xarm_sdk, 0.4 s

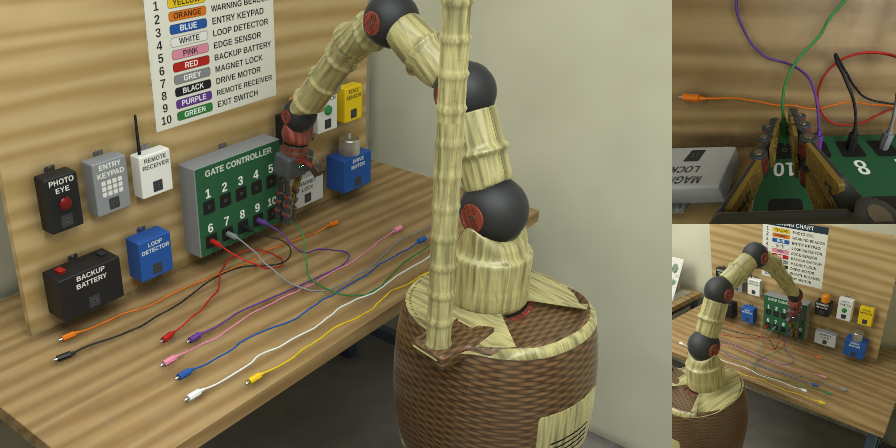R 695 20 851, 18 4 -98, -22 98 0, 12. Base. Camera -887 1087 1733, 71 -55 -43, -61 -79 0
arm.set_servo_cartesian([695.3, 20.2, 850.8, 179.8, 10.5, -167.6])
arm.set_gripper_position(80)
base.move(0.0, 0.0, 0.0)

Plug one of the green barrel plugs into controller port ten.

arm.set_servo_cartesian([698.8, 20.0, 848.8, 179.9, 10.8, -167.6])
arm.set_gripper_position(2)
base.move(0.1, -0.1, 0.0)
